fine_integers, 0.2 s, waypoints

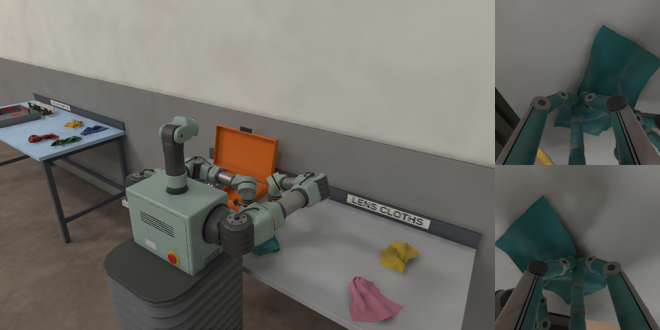R 516 -55 46, -3 3 -100, -27 -96 -2, 0, tips 0 -11 145, 6 2 142, -5 3 143. L 433 13 45, 3 -3 -100, 97 26 2, 0, tips 0 10 145, 6 -4 142, -5 -4 142. Base. Camera -569 -685 966, 74 52 -43, 58 -81 1
51595,-5539,4565,-30836,4244,563,0,0,-1075,14457,551,212,14242,-493,320,14259,43346,1319,4504,18889,24528,-78,0,0,1033,14459,626,-396,14239,-454,-387,14213,0,0,0

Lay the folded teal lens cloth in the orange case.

51513,-5474,6129,-30723,4229,832,0,0,82,13826,-742,-410,13428,703,-374,13501,43380,1320,6076,18794,24401,-89,0,0,-135,13821,-571,306,13434,641,327,13473,-1,-9,0
